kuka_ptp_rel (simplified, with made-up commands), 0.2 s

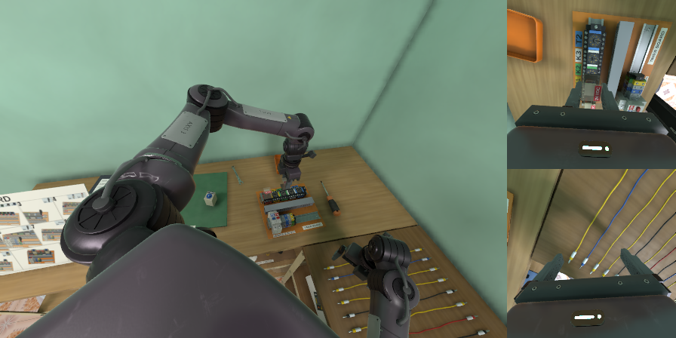R joints 0 -3 -15 103 -11 -103 26, 432 -103 59, 0 0 -100, 0 -100 0, 110. L joints 91 40 -112 79 -70 5 -85, 543 259 120, -1 0 -100, -57 -82 0, 34. Torso joints 806. Base. Head 43 48. Camera 115 53 715, 49 46 -75, 68 -73 0

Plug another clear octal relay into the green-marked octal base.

R: PTP_REL {A1 -0.06, A2 -0.02, A3 0.13, A4 0.04, A5 -0.02, A6 0.04, A7 -0.11}
L: PTP_REL {A1 -1.99, A2 -0.99, A3 -0.44, A4 -1.51, A5 1.84, A6 -0.66, A7 -0.26}
L: GRIP(0.4)
